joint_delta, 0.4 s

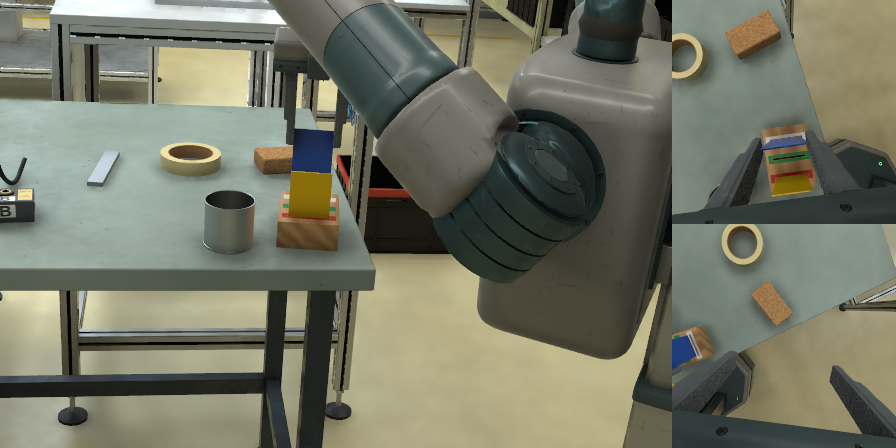R joints -25 130 26 94 126 -83 20, 549 -470 261, 0 0 -100, 0 -100 0, 128. L joints 125 -9 -112 94 -62 51 28, 494 -229 143, 11 -23 -97, -90 -44 0, 59. Torso joints 630. Camera -125 1067 634, 37 -84 -40, -90 -43 8

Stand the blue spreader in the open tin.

L506504512494511517491490
